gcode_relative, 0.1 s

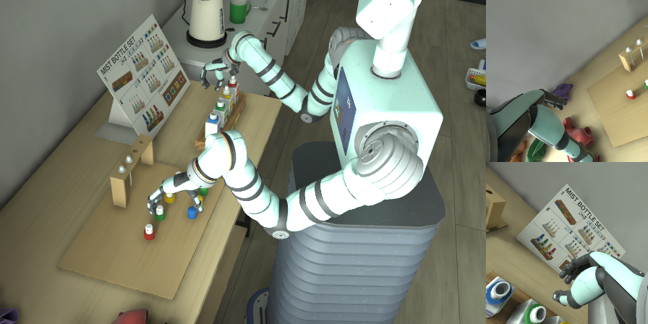R 390 -447 985, 4 -1 -100, 90 -43 4, 21, tips 12 23 105, 21 56 105, 5 56 105. L 455 214 1103, 0 0 -100, -100 0 0, 81, tips 13 10 103, 18 -89 104, 3 -89 105. Base. Camera 390 990 1926, -7 -75 -66, -100 2 7

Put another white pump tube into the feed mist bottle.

T1 G91 G1 X17.5 Y22.8 Z2.4 A-0.1 B0.1 C1.7 S21.7
